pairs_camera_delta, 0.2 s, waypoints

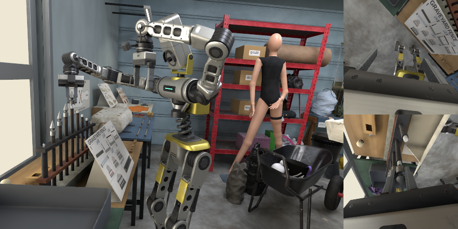R -473 -66 1016, 9 99 -14, 89 -2 46, 20. L -115 -120 849, -7 98 17, -55 -18 82, 110. Base. Camera 541, 7 -98 -17

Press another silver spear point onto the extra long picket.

R: position x=-1 y=+14 z=+3 grip=-20 | base forward=+0 left=+0 turn_left=+0.0
